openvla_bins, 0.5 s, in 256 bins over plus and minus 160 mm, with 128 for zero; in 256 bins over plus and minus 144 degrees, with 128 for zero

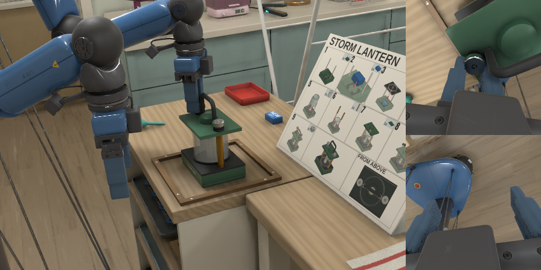R -135 67 816, 9 91 40, 10 39 -92, 94. L -17 -69 1142, 8 91 41, -31 41 -86, 23. Base. Camera 539, -8 -91 -40

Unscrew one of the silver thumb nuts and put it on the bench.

128 128 128 128 128 128 255 132 126 132 131 163 144 94 128 128 128
